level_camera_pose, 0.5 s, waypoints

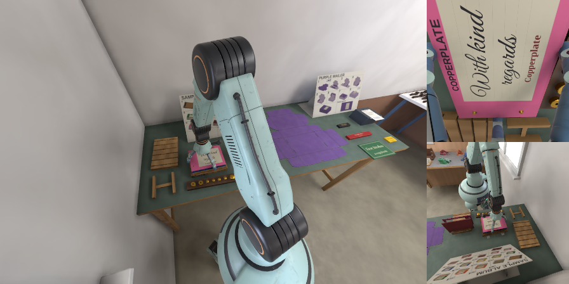R -55 676 454, 0 100 -2, -28 -2 -96, 142, tips 0 -88 143, 78 45 142, -75 43 144. Base. Head -43 50. Camera 731, 0 76 65, 100 0 0
R486669363500600498472498404142t500500500i500500500m500500500 B500500500 E500500

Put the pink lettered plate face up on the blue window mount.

R486672363t500505502i495495503m503498501 E501500
